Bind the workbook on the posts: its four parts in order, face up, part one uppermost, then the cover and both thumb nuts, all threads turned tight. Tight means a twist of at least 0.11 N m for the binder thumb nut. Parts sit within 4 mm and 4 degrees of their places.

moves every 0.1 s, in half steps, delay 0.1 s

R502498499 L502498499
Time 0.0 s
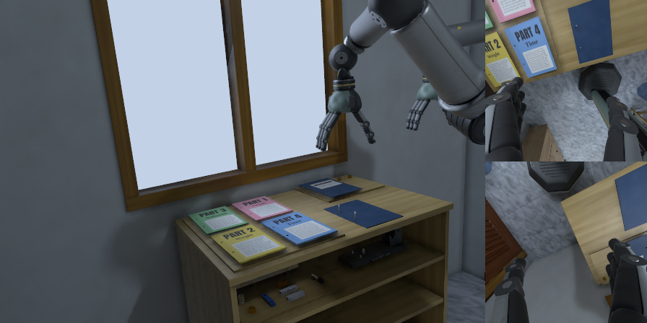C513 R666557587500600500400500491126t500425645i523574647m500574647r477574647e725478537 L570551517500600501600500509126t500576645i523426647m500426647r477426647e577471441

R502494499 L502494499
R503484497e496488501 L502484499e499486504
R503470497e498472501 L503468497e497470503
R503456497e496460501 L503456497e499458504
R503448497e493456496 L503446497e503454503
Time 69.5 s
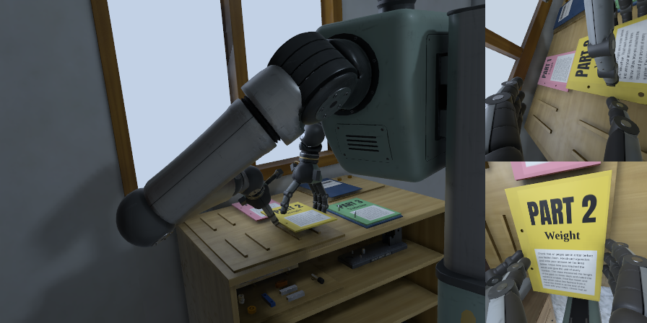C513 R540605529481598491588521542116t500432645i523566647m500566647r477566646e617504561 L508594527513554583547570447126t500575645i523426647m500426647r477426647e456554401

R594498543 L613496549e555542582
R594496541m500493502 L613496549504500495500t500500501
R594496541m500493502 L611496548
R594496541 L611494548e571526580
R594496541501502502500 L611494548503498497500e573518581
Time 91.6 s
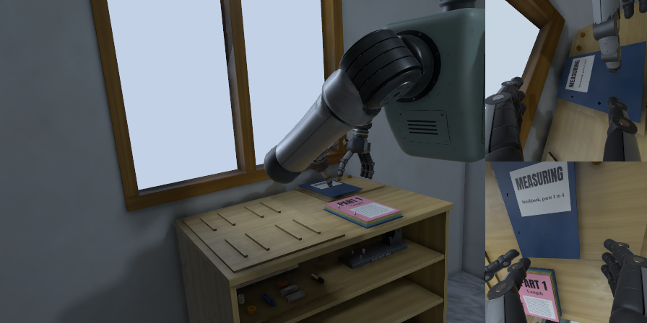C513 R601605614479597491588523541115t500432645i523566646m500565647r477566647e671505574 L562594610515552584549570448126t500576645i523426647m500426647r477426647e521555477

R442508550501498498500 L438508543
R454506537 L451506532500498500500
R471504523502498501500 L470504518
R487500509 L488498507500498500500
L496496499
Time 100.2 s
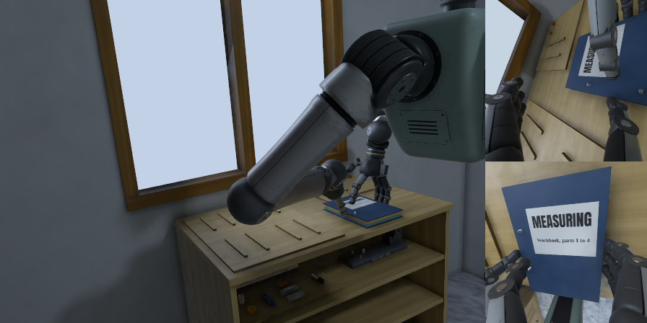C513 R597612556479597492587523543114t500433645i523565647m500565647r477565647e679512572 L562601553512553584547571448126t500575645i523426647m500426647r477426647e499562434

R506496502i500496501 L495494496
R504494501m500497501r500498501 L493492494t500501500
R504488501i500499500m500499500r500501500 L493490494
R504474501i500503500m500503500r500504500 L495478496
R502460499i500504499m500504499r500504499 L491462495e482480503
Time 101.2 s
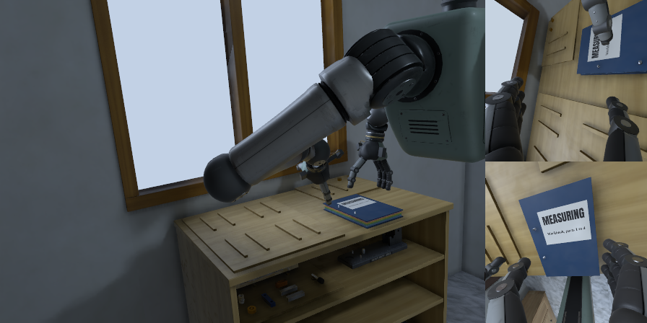C513 R597597554484598494595517524115t500433645i523565647m500566646r477566647e679506572 L549588546512563577533571437126t500575645i523426647m500426647r477426647e488549433

R463490469493582467500e365442513 L391506450464530538500e465422507
R463490469493584467500e365434501 L394504449462530539500e473428515
R463490469493586467500e376444490 L394504449462530539500e480432519
R465492469493586467500e392464484 L395504451464530540500e486434521
R465492471490582470500e418482483 L399506452464530540500e490442522
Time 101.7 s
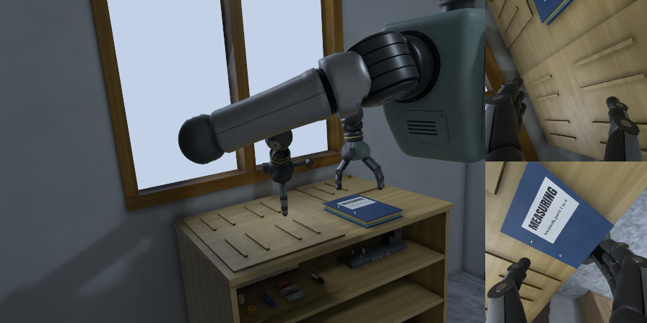C513 R587595547509599490586487450116t500432645i523566647m500566646r477566647e647493574 L520590533503586550490550414126t500575645i523426647m500426647r477426647e478528435

R466492474481584480500e466510495 L399504452464530540500e492436527
R470494475471584492500e519536507 L403504454464528538500e494424529
R472494473466584496500 L408504457467528536500e499422531
R472492473465584498500 L419504462470524533500e501426532
R472492473467582499500e571570512 L440502470478518525500e503442526
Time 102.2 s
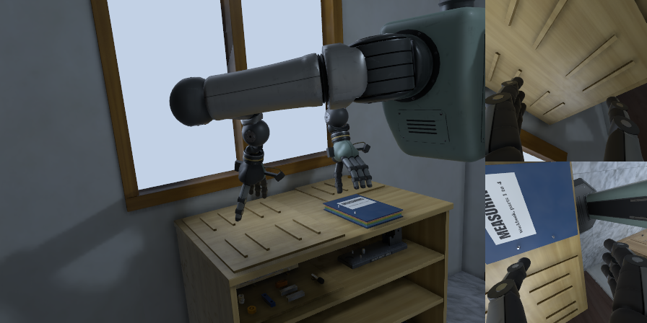C513 R577593538501590457517458411116t500432645i523566647m500566646r477566647e645499574 L492593519479595522453510412126t500575645i523426647m500426647r477426647e476505441

R472494473467582499500e580570504 L460500480485512516500e506464523
R476494476471574500500 L482500489e504482516
R479494477475562499500 L495500495e502496509
R484494483482546499500
R491496487487530501500
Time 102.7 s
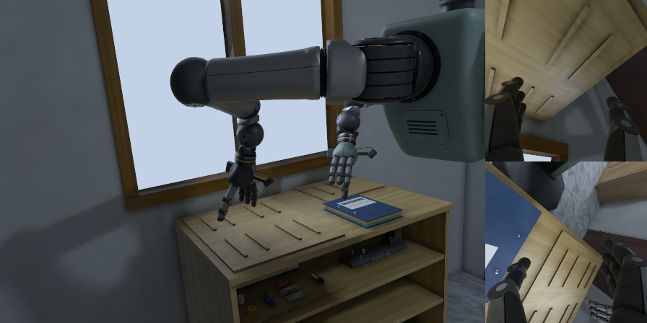C513 R570592532471578445465438430116t500432645i523566647m500566646r477566647e663513574 L486593517473595516448500415126t500575645i523426647m500426647r477426647e477500443

R495498495494514500500
L502498499499500502500
hold
hold
hold
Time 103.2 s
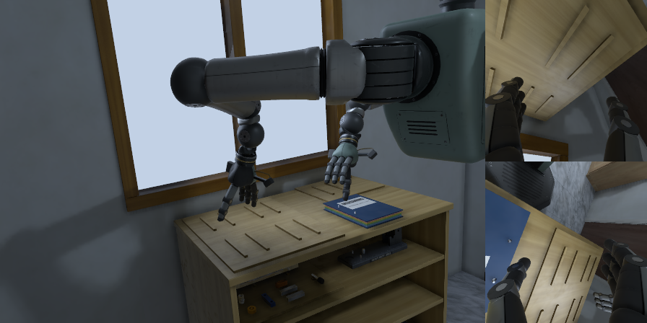C513 R569592531467577445460436434116t500432645i523566647m500566646r477566647e665515574 L486593517472595516448500415126t500575645i523426647m500426647r477426647e477500443

hold
L502500501
R502500499
hold
L502498499
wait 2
Rt500506502i500497501m500497502r500497501
Rt500531508i500483506m500485506r500488505
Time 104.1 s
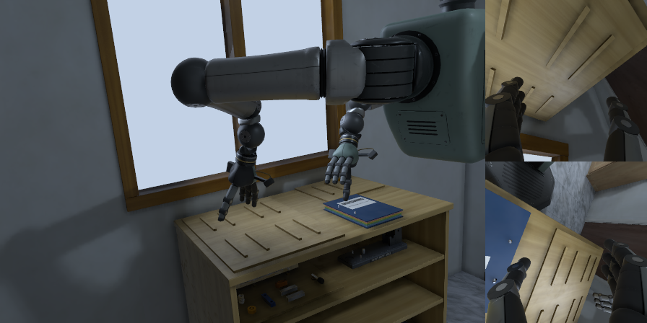C513 R569592531467577445460436434116t500432645i523566647m500566646r477566647e665515574 L486593517472595516448500415126t500575645i523426647m500426647r477426647e477500444

Rt500560507i500467509m500468510r500464509
Rt500582495i500456508m500451508r500450507
Rt500585476i500458504m500459504r500460504
Rt500560476i500474501m500475500r500473500
Rt500533482i500488499r500486499
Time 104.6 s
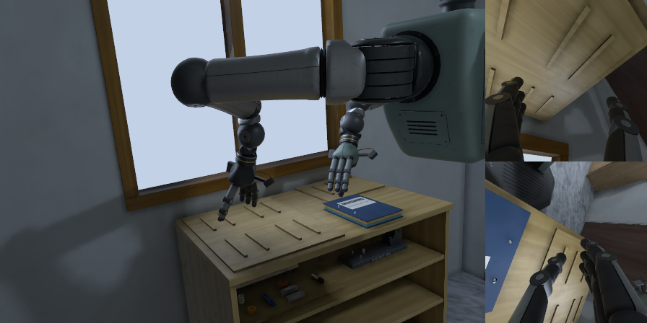C513 R569592531467577445460436434003t500504650i523526657m500525657r477523656e665515574 L486593517472595516448500415126t500575645i523426647m500426647r477426647e477500444

Rt500522485i500491499m500488499
Rt500518487i500494499m500486499
Rt500517487r500498500 Li500498499r500498499
Rt500515487m500486500 Li500491496r500491496
Li500483491r500483491
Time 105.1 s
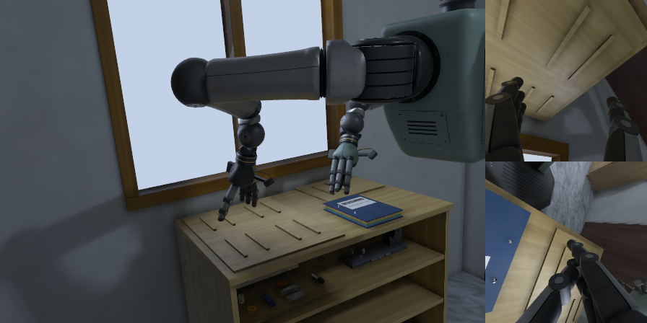C513 R569592531467577445460436434000t500522642i523510656m500533658r477510655e665515574 L486593517472595516448500415126t500575645i523426646m500426647r477426646e477500444

Rt500515486 Li500481489r500481489
Rt500515485m500486500 Li500480487r500481487
Rm500488500 Li500486490r500486490
Rt500515485m500489500
Rm500490500 Lr500496497
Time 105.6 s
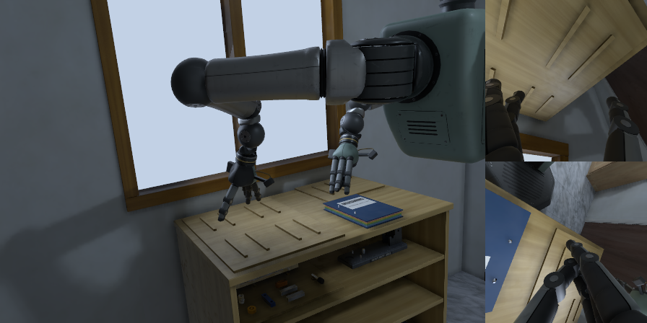C513 R569592531467577445460436434000t500521642i523509655m500533658r477509656e665515574 L486593517472595516448500415126t500575645i523399630m500426647r477399631e477500444

Rt500512487m500491500 Li500499499
Rt500513487 Li500498498 B500496496
Rt500513487 B499485483
Rt500513488m500492500 B497469466
Rt500512489 B495456450
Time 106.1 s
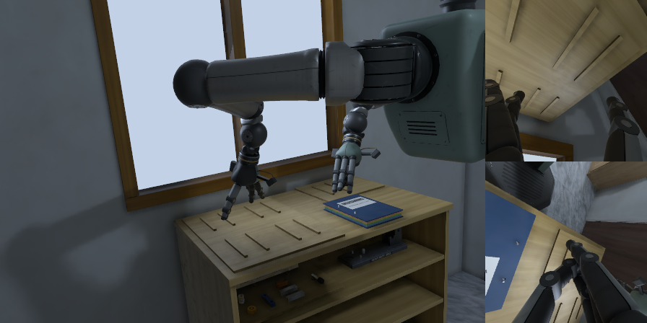C513 R574592534466577446458436435000t500520640i523509655m500533658r477509656e670515574 L491594523474595518445500416126t500575645i523399631m500426647r477397629e479500448

B494447441
Rt500511489m500493500 B494445438
Rt500512489 B494448442
R494496492502500501500t500511490 B495459454
Rt500512489m500494500 B497472468
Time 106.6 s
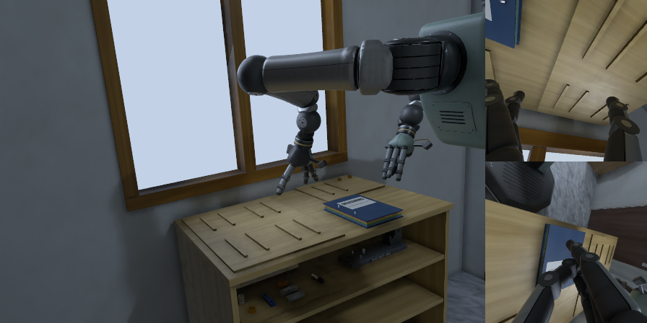C513 R623592555454576454446435446000t500520640i523509655m500533658r477509656e721515573 L539593561477595522429499430126t500575645i523399631m500426647r477397629e508500489

Rt500511490 B499488484
R490500497t500512489m500494499 B502492489
Rt500510491m500494499 B505481478
Rt500511490m500493499 B507465460
Rt500513490m500492498 B509452446
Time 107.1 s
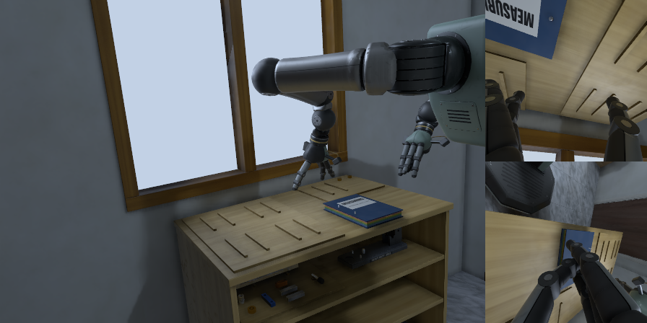C513 R637592559452578459440437450000t500519641i523509655m500533658r477509656e741515570 L554594573480595525423501436126t500575645i523399631m500426647r477397629e522500504

Rt500516488m500492498 B510445439
Rt500511492m500494498 B510444439
Rt500511491m500491498 B509451446
Rt500508492m500488499 B507463458
Rt500506494 B504477472
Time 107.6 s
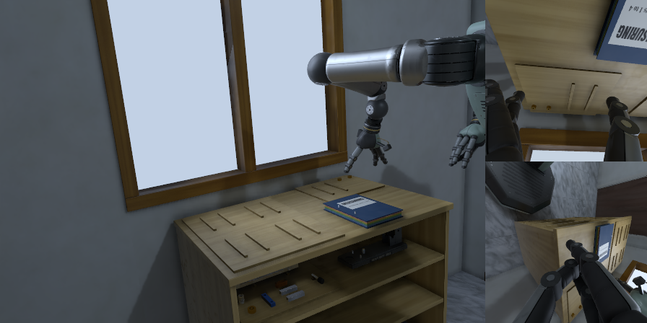C513 R689592573443576470433435464000t500524637i523509655m500532656r477509656e789515560 L611593604484595528411499454126t500575645i523399631m500426647r477397629e560500543

Rt500507493m500490499
Rt500508492m500490500
Rt500507493
hold
Rt500509492
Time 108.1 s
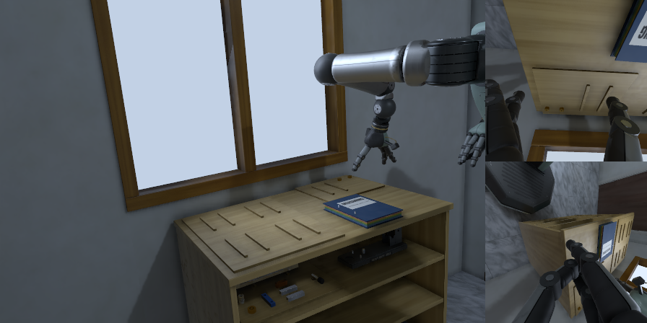C513 R694592573442577472431436466000t500523637i523509655m500532657r477509656e798515556 L616593607486595529410500457126t500575645i523399631m500426647r477397629e569500550

Rm500489499
Rt500507494m500491499
Rt500508493m500490499
Rt500507494m500489499
Rt500509492m500491500
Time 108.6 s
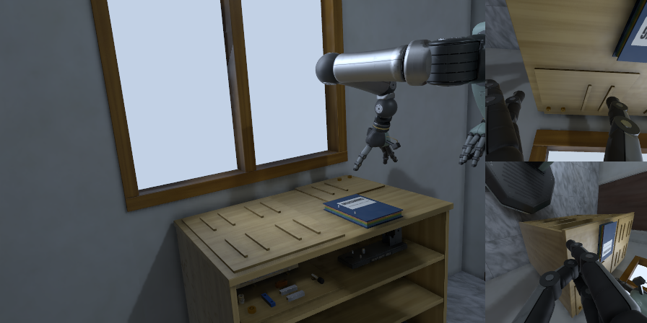C513 R695592573442577472431436466000t500523637i523509655m500532656r477509656e799515556 L618593607486595529410500457126t500575645i523399631m500426647r477397629e570500551

R497498497 L499500502t500497500i500498498m500503500
R483500493t500507493 L494502515t500494500m500506500e509488507
R462502487m500488499 L485506531t500491500m500509500e512486510
R437502480t500507493m500489499 L475508551t500490500m500510500e510494507
R414504473t500509492m500490499 L466514567t500490500m500510500e514506510
